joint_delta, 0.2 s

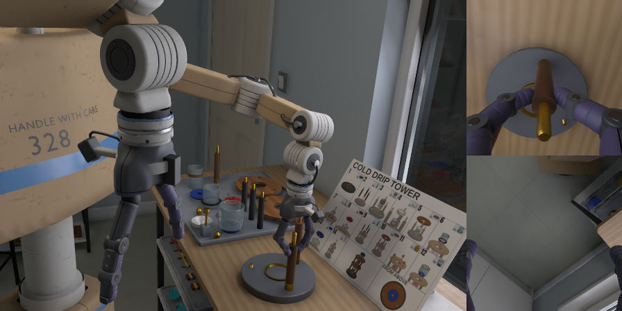R joints 123 22 -102 104 -84 30 80, 366 -183 398, 0 0 -100, 0 100 0, 126, tips 0 -74 146, 0 74 147. L joints 70 39 -80 74 -83 -14 174, 425 343 139, 0 0 -100, -62 -78 0, 15, tips 0 16 145, 0 -16 146. Torso joints 658. Base. Camera 627 -567 687, -36 88 -33, 92 39 5

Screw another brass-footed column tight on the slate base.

R501500501501499501501500 L493502515503492493499485t500478489i500532482 B500500500
